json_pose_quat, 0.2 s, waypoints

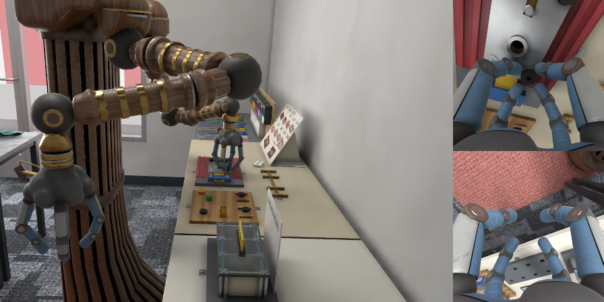R 48 -721 198, 0 0 -100, 94 34 0, 60, tips 0 -40 179, 40 0 179, 0 40 179, -40 0 179. L 440 227 61, 0 -1 -100, 40 92 -1, 38, tips 0 29 179, 29 0 179, 0 -29 179, -28 0 178. Base. Camera 349 -1459 644, 5 96 -29, 100 -3 5
{"right": {"position": [0.048, -0.721, 0.198], "rotation": [0.000, 0.573, 0.820, 0.001], "gripper": 0.060, "thumb": [0.000, -0.040, 0.179], "index": [0.040, 0.000, 0.179], "middle": [0.000, 0.040, 0.179], "ring": [-0.040, 0.000, 0.179]}, "left": {"position": [0.440, 0.227, 0.061], "rotation": [0.001, 0.202, 0.979, -0.006], "gripper": 0.038, "thumb": [0.000, 0.029, 0.179], "index": [0.029, 0.000, 0.179], "middle": [0.000, -0.029, 0.179], "ring": [-0.028, 0.000, 0.178]}, "base": [0.000, 0.000, 0.000]}

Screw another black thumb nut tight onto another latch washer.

{"right": {"position": [0.047, -0.721, 0.198], "thumb": [0.000, -0.039, 0.179]}, "left": {"rotation": [-0.001, 0.118, 0.993, -0.001], "ring": [-0.029, 0.000, 0.178]}}
